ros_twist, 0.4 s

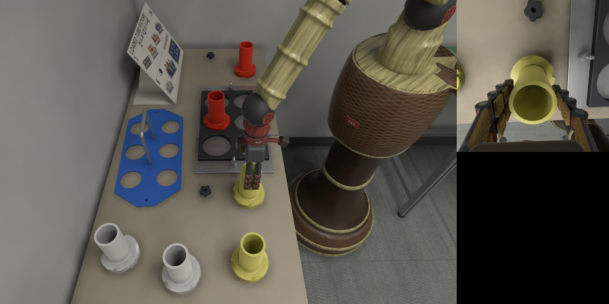R 657 -45 123, 0 0 -100, -60 -80 0, 64. Base. Camera 1051 338 895, -40 -50 -77, -79 61 1

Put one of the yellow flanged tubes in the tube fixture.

twist: {linear: {x: 0.000, y: -0.010, z: 0.079}, angular: {x: 0.00, y: 0.00, z: 0.00}}
gripper: {position: 0.055}
cmd_vel: {linear: {x: 0.000, y: 0.000}, angular: {z: 0.000}}
